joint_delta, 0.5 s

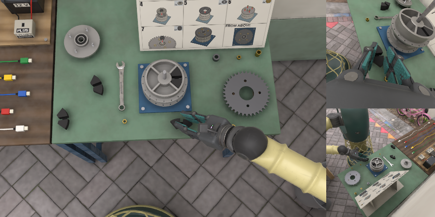R joints 101 58 78 135 95 34 -4, 558 -13 59, 16 75 -64, 98 -20 0, 27. Torso joints 509. Camera 310 -22 1115, 25 8 -97, 31 -95 0

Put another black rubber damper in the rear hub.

R563485567465635567465473 T501
